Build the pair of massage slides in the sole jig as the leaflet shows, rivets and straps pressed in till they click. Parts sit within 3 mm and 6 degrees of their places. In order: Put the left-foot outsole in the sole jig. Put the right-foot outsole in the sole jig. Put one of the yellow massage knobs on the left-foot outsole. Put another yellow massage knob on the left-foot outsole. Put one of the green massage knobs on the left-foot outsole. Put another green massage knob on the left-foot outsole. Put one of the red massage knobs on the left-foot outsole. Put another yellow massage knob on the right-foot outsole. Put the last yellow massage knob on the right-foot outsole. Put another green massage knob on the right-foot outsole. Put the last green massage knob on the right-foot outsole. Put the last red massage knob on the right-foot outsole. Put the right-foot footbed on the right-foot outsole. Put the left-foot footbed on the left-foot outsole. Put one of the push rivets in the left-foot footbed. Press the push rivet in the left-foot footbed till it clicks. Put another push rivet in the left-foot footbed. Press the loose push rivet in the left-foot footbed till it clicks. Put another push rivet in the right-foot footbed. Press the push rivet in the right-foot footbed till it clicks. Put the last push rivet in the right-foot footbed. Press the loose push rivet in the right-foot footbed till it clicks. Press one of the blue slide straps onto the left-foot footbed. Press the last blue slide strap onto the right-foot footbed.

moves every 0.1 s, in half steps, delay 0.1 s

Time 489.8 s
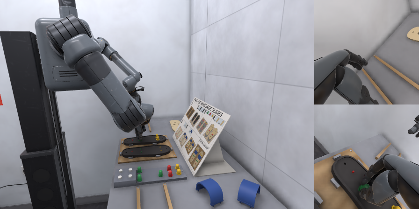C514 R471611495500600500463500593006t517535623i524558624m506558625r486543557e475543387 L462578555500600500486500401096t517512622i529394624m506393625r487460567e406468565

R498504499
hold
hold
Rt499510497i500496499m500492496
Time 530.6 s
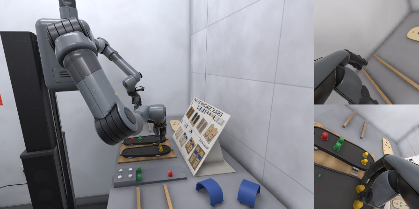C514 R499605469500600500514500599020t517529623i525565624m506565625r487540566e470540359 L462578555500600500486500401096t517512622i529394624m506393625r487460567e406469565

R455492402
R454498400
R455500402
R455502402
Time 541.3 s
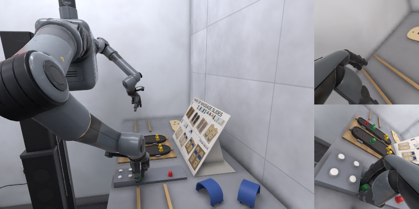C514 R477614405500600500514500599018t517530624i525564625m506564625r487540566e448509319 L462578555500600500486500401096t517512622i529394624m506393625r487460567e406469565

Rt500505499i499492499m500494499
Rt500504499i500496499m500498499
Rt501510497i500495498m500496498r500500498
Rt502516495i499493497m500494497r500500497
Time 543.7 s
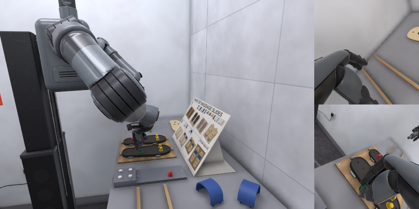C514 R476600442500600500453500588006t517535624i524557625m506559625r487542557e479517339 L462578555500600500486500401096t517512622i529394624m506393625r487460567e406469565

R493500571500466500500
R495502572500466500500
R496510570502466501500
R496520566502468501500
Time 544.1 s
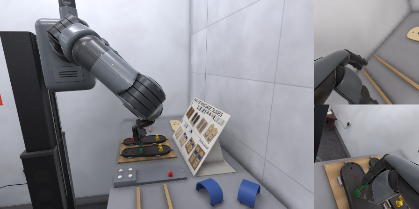C514 R475601459500600500432500573006t517535624i524557625m506559625r487542557e490522358 L462578555500600500486500401096t517512622i529394624m506393625r487460567e406469565

R498526551500476500500
R498530530500488500500
R498526510500494500500
R497512501
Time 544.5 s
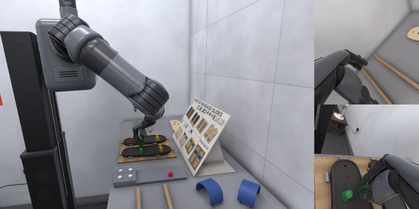C514 R475606468500600500422500562006t517535624i524557625m506559625r487542557e493526373 L462578555500600500486500401096t517512622i529394624m506393625r487460567e406469565

hold
hold
hold
R500502500
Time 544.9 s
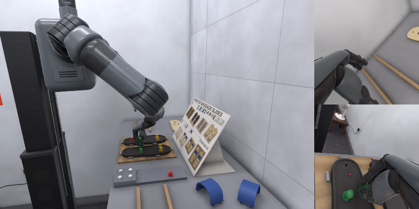C514 R474608468500600500421500561006t517535624i524557625m506559625r487542557e493526374 L462578555500600500486500401096t517512622i529394624m506393625r487460567e406469565

R501508498
R501512498
R500510500
R500510500
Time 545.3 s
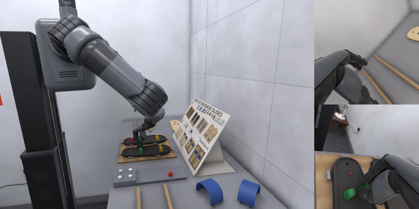C514 R475610468500600500421500561006t517535624i524557625m506559625r487542557e492527375 L462578555500600500486500401096t517512622i529394624m506393625r487460567e406469565

R500512500
R502510501
R502506501
hold
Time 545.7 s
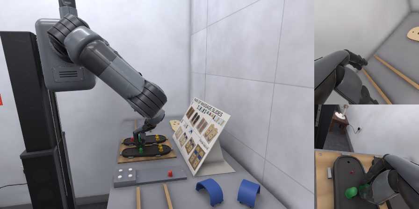C514 R475612468500600500421500561006t517535624i524557625m506559625r487542557e492528375 L462578555500600500486500401096t517512622i529394624m506393625r487460567e406469565

hold
Rt501511497i500494498m500494498r500501499
Rt500503499i500498499m500498499r500500499
Rt500499500i500501500m500501500r500499500
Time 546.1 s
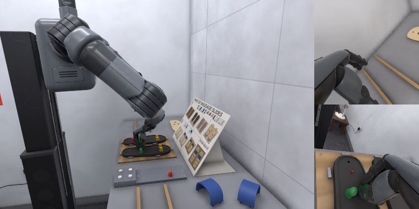C514 R475612468500600500421500561006t517535624i524557625m506559625r487542557e492528375 L462578555500600500486500401096t517512622i529394624m506393625r487460567e406469565

Rt500499500i500502500m500502500r500499501
Rt500499500i500502500m500502500
Rt500498500i500503500m500503500
Rt500494500i501508500m500506500r500500502
Rr500499505
Rt500497500i500504500m500502500r500499505
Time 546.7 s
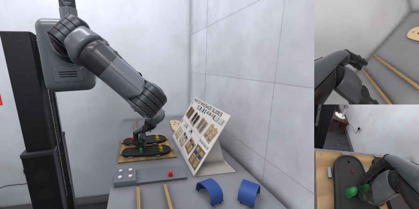C514 R475612468500600500421500561015t517531624i525561625m506563625r487542558e492528375 L462578555500600500486500401096t517512622i529394624m506393625r487460567e406469565

Rr500499506
Rr500500505
R500498500
R500492500r500500502
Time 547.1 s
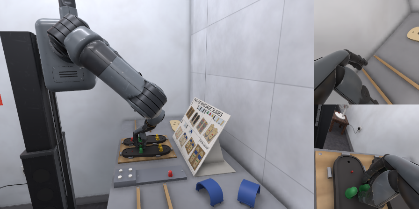C514 R475612468500600500421500561021t517528624i525566625m506565625r487540564e492528375 L462578555500600500486500401096t517512622i529394624m506393625r487460567e406469565

R501474498
R507460490
R525460463
R540466437
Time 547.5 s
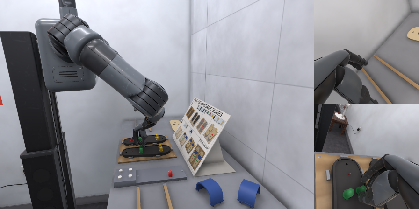C514 R475607467500600500421500561021t517528624i525565625m506565625r487540567e493526373 L462578555500600500486500401096t517512622i529394624m506393625r487460567e406469565

R549478421
R552492414
R558498412
R558500412
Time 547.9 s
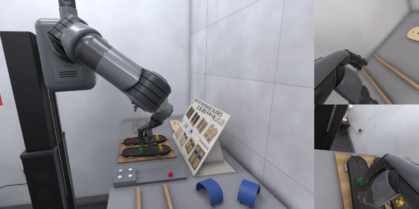C514 R485602451500600500421500561021t517528624i525565625m506565625r487540567e493518359 L462578555500600500486500401096t517512622i529394624m506393625r487460567e406469565

R557502413
R557502413
R558502412
R554502415e491470466
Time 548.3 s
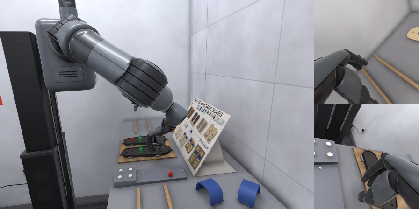C514 R498602431500600500421500561021t517528624i525565625m506565625r487540567e490512347 L462578555500600500486500401096t517512622i529394624m506393625r487460567e406469565

R551508422e493476475
R545516432
R530524456
R514526478
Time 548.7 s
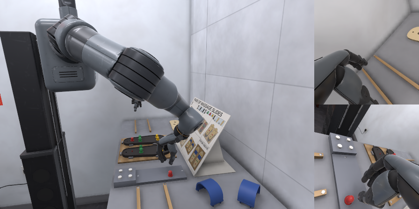C514 R509603414500600501421499561021t517528624i525565625m506565625r487540567e488507342 L462578555500600500486500401096t517512622i529394624m506393625r487460567e406469565

R505516493
R501506498
hold
hold
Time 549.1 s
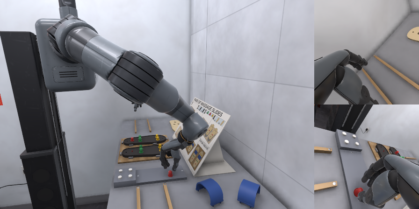C514 R510607411500600500421500561021t517528624i525565625m506565625r487540567e488509342 L462578555500600500486500401096t517512622i529394624m506393625r487460567e406469565

R502514501
R502528501
R499530502
R500526500
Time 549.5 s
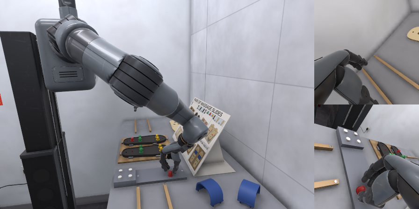C514 R511610411500600500421500561021t517528624i525565625m506565625r487540567e488511344 L462578555500600500486500401096t517512622i529394624m506393625r487460567e406469565

R500516500
hold
hold
Rt500504500i500496500m500497500
Rt500506500i499494500m500495500
